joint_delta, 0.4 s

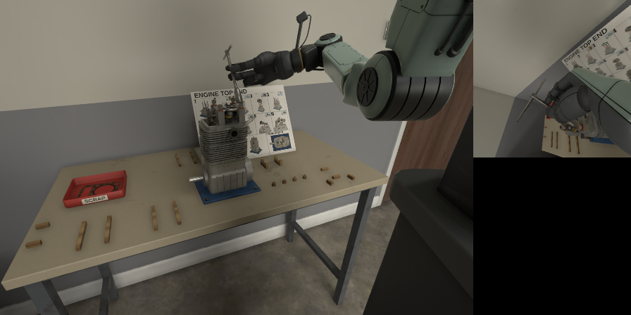R joints -4 8 94 72 -86 27, 502 283 1135, -51 85 -10, 82 45 -35, 3, tips 20 46 149, 30 67 150, 7 67 150, -13 52 67. Torso joints 831. Base. Camera -214 221 1218, 89 7 -45, 8 -100 -1

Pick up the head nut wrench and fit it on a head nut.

R505533440534438472497t502516494i499493497m500491496r500500500 B500500500
